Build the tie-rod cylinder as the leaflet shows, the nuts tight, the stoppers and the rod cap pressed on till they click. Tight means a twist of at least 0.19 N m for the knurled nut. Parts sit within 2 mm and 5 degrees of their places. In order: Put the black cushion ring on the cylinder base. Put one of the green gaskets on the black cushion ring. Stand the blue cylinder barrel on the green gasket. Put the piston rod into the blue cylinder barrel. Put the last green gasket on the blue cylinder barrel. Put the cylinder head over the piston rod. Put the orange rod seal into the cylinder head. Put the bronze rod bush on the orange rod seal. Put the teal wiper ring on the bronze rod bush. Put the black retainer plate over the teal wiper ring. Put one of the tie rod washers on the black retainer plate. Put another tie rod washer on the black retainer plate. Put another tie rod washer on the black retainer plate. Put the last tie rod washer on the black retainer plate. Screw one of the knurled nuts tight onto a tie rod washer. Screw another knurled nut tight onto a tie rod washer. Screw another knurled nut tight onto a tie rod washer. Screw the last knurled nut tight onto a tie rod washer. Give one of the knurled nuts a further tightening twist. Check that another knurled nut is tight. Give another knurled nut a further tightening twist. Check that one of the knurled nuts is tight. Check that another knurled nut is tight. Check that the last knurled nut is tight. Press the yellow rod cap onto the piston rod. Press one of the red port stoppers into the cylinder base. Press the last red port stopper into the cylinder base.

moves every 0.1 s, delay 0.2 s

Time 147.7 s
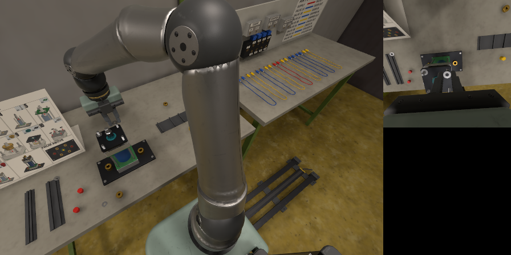C551 R432612351500600500585500553019e506521309

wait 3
R499501501
R499503501
R500505500
R500507500
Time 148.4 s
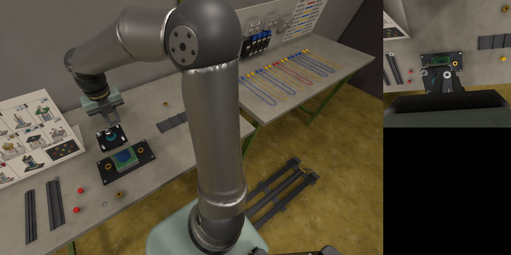C551 R432612351500600500585500553019e506521309

R500509500
R500510500
R499510500
R499507500
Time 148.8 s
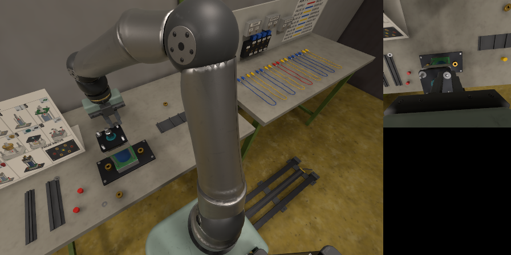C551 R432615352500600500585500553019e505522310

R499505499
R499504499
hold
hold
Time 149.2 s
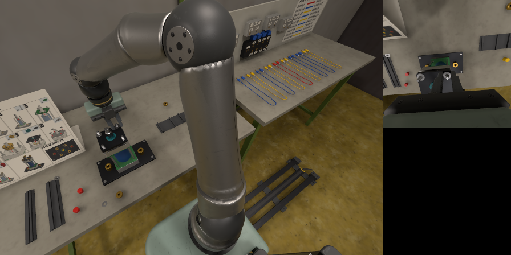C551 R432618352500600500585500553019e505522312

R499501500500500500508
hold
hold
hold
hold
